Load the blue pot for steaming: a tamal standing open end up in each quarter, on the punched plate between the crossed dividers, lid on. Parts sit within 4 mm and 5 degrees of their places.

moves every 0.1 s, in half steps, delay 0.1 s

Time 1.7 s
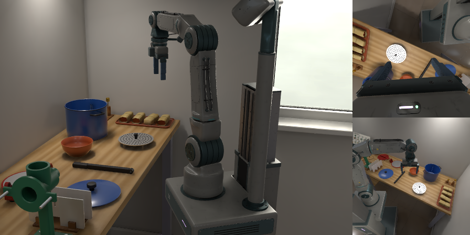C518 R484600689501600500528500404110e522550610

hold
R500494500
R500482500e500482500
R500464500e500464500
R500452500e500456500
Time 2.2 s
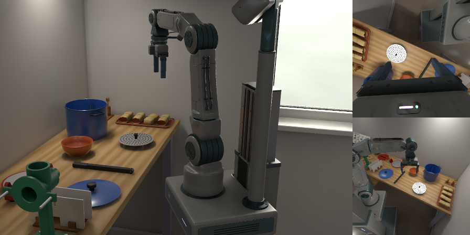C518 R484597689501600500528500404110e522549610

R500450500e500458500
R500454500e500458500
R500458500e500458500
R500464500e500458500
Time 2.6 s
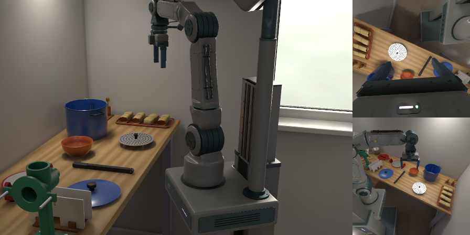C518 R484586689501600500528500404110e522540610

R500476500e501464497
hold
hold
hold
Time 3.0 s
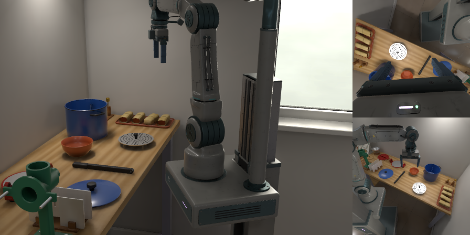C518 R484583689501600500528500404110e522533610

hold
hold
B499500498
B497500491
R500500500 B494500480
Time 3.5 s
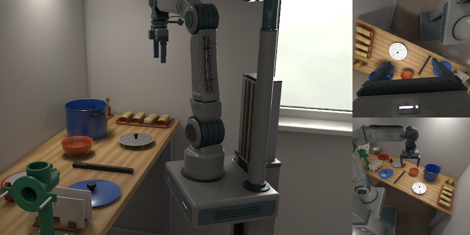C518 R484582689501600500528500404110e522533610

B491500468
B488500458
R503500501 B485501449
B483501441
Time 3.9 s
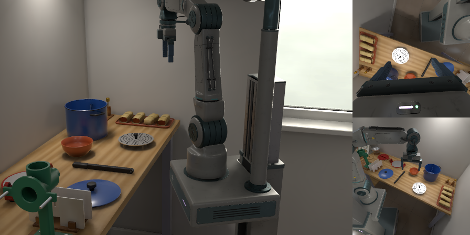C518 R495583694501600500520500402110e526533613

B481501435
B479501430
B477502424
B476502420
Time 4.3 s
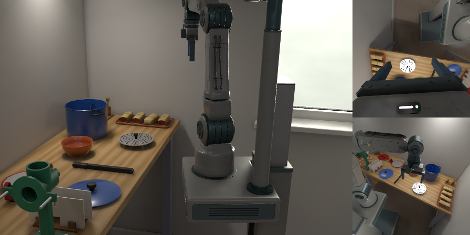C518 R521583703501600500501500400110e536533617

B476502419
B476502421
B476502422
B477502425
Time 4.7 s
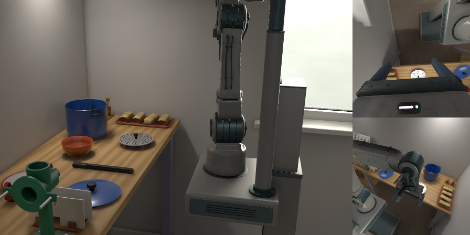C518 R556583707501600500477500403110e550533620

B479502430
B481501436
B483501444
B485501451
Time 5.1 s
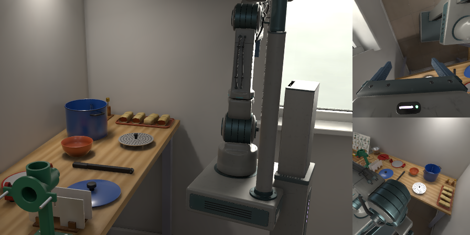C518 R587583703501600500457500410110e562533619

B488501460
B491501470
B494501481
R498500501 B497501491
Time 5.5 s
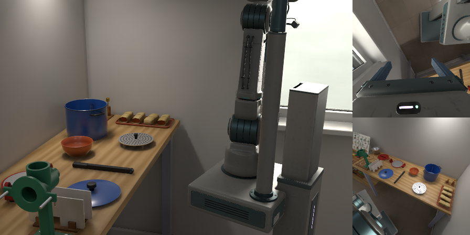C518 R605583698501600500446500416110e569533618

R496500501 B505501502
R496500501 B516501511
B530501519
B542501523
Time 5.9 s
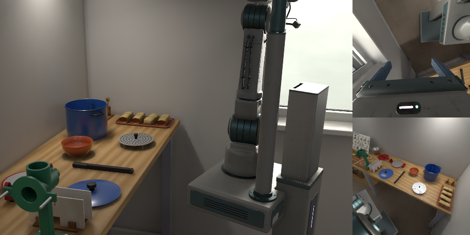C518 R603582699500600500446500416110e568533619

B552502529
R496500501 B558502534
B561502537
B562502537
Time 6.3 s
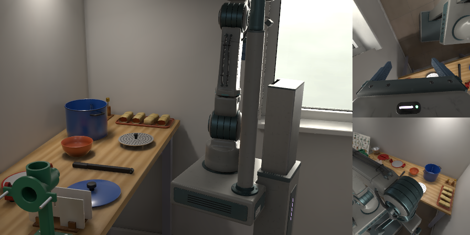C518 R575583712501600500454500411110e548533629

B559502538
B554502534
B545501528
B534501521
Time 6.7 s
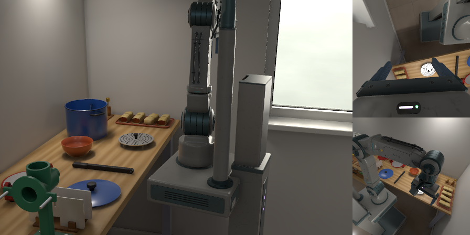C518 R539583724501600500464500407110e522533638

B521501513
R506498498 B509500506
hold
hold
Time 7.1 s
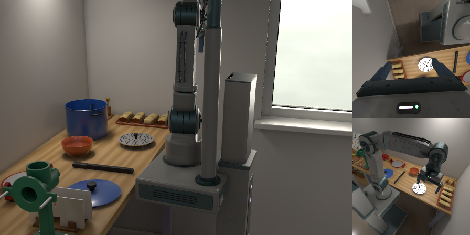C518 R525582727501600500468500405110e511533641

hold
hold
hold
hold
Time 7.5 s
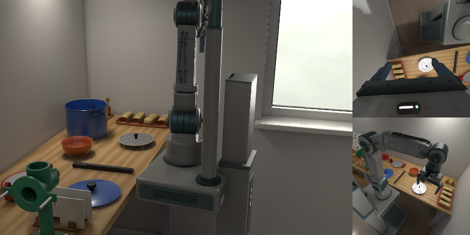C518 R526582727501600500468500405110e512533641

hold
hold
hold
R491510499500494500500
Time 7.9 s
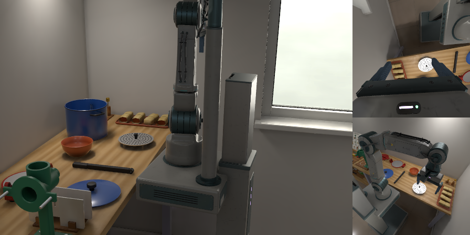C518 R526582727501600500468500405110e512533641

R480522496500486500500
R464538494500476500500
R450554490500466500486
R434568487500458500500
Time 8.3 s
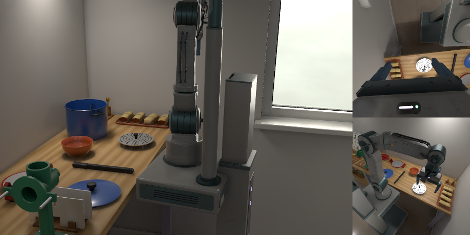C518 R521587726501600500478500402110e511533639

R427576485500452500478
R425580486500450500500
R425580486500450500488
R425580486500450500500
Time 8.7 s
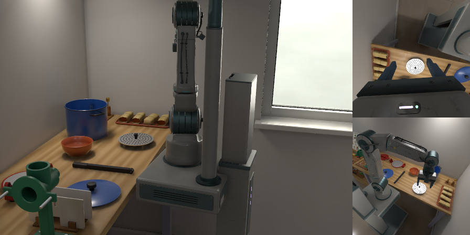C518 R506603724501600500513500401083e510532637

R423580485501450502488
R425582484501450502500
R425582486500450500487
R425582486500452500500
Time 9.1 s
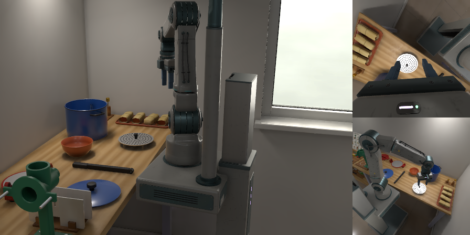C518 R490621720501600500549500413059e508533639

R425582486500452500500
R427582485500450500500
R427584485501452502500
R428586487501452502500
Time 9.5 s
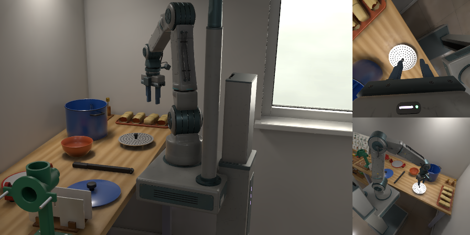C518 R474639717501600500578499437046e504534649

R430586486500454500500
R438580488500460500500e472526567
R450572490501466502500
R468554494501478502500
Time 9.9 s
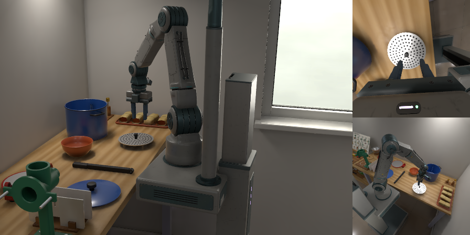C518 R459658714501600500594499466046e497539663

R482536496500488500500
R491516499
R498504501
hold
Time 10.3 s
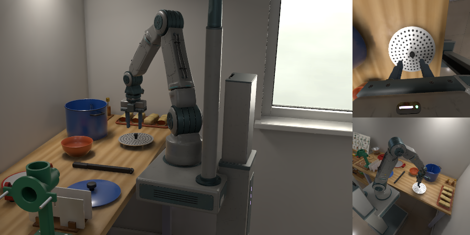C518 R454666713501600500597499478046e493543670

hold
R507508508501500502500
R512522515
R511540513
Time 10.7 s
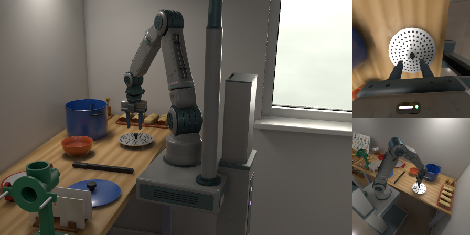C518 R454668714500600501597500477046e493543670

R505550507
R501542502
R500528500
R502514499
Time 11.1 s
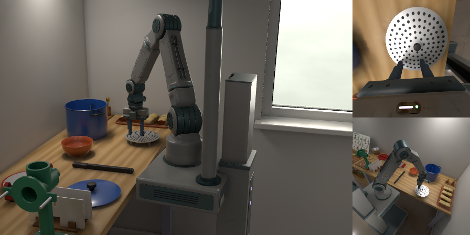C518 R455677716500600500597500478046e491547677

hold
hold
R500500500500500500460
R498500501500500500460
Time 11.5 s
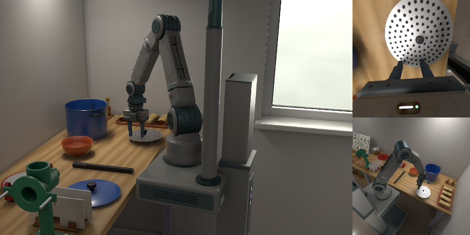C518 R456678716500600500597500477046e490548678

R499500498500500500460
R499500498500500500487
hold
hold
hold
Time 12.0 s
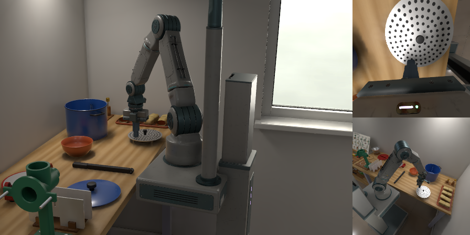C518 R455678716500600500597500477000e490548678

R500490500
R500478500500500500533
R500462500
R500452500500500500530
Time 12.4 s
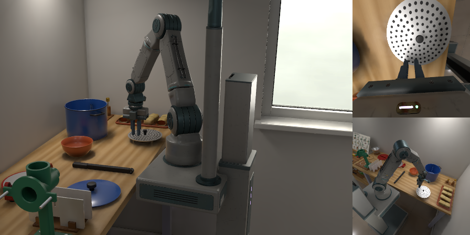C518 R455675716500600500597500477030e491547676

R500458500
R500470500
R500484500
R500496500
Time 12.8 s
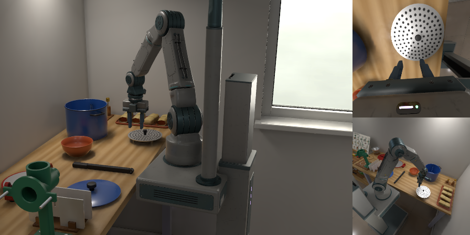C518 R455667716500600501597500477045e494543671

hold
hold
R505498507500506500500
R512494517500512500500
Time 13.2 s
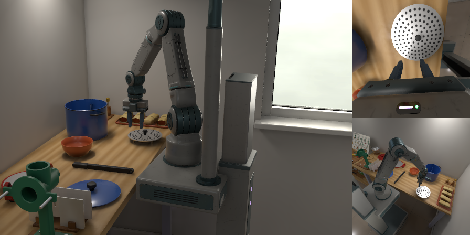C518 R455667716500600500597500477045e494543671

R521492531500522500500
R530490543500532500500
R534492548500536500500
R533498546499534498500
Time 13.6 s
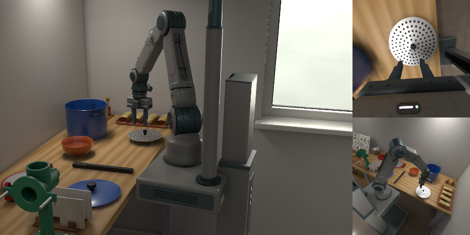C518 R460665723500600500591500459045e496543672

R524508532499524498500
R513514519502514499500
R505510507
hold
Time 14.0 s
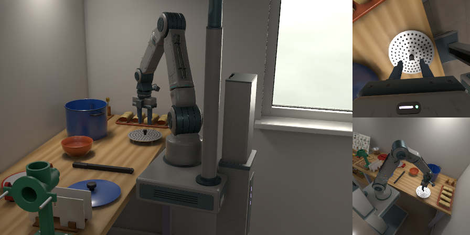C518 R465666729501600501584500445045e496545675

R500500500500500500500
hold
R500502500
R502512499
R502524499
R502540499
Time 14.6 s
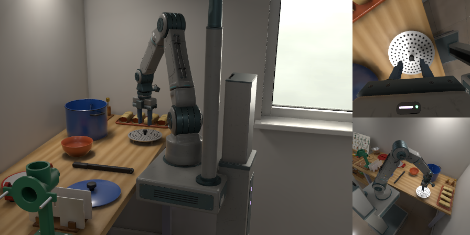C518 R465668729501600501584500445045e496546676

R499548498
R499540498
R500524500
R500510500
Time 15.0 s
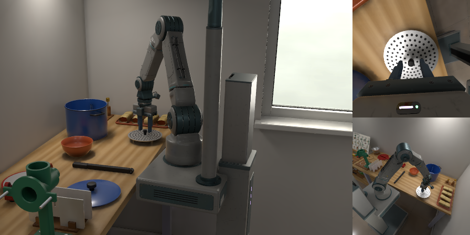C518 R465676729501600500584500445045e494549681

R500504500
hold
R500500500500500500460
R500498500500500500460
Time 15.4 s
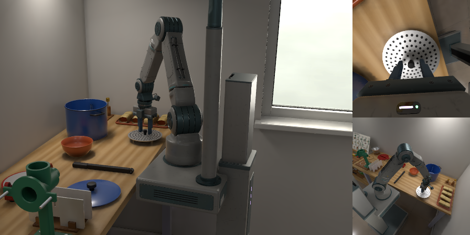C518 R465678729501600501584500445045e493550682

R500498500500500500460
R500500500500500500483
hold
hold
R500486500
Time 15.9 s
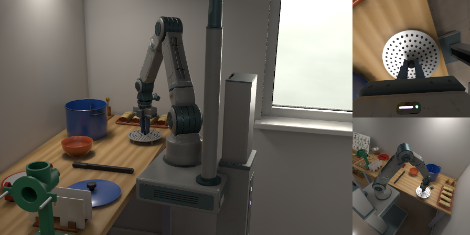C518 R465678729501600501584500445017e493550682

R500468500
R497442499
R493420498
R482402496
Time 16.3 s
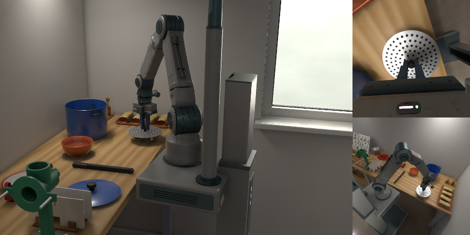C518 R465671729501600501584500445017e495547678

R468392492
R448394491
R432404492498500501500
R415420498
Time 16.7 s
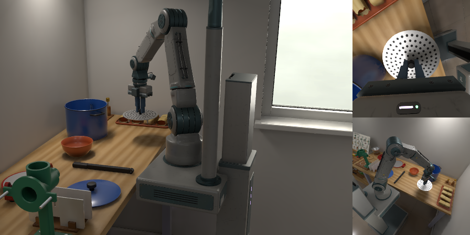C518 R458649728501600501584500445017e497541666

R402434505
R392450512
R388464518
R386478525
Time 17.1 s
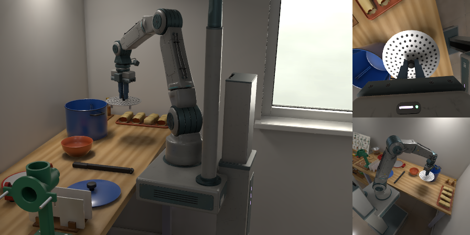C518 R438634728501600500583499445017e491542667

R385488529
R385498534
R388504537
R401510537
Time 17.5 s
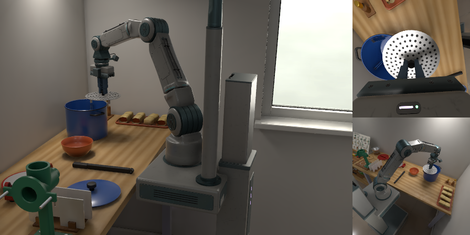C518 R413631734501600500583499445017e476552678

R416512533
R441510525
R464506517
R486500509
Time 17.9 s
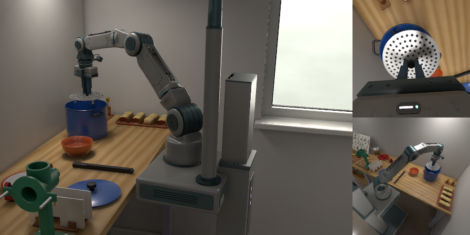C518 R394633741501600500583499445017e462567685

hold
R500498500
hold
R500502500
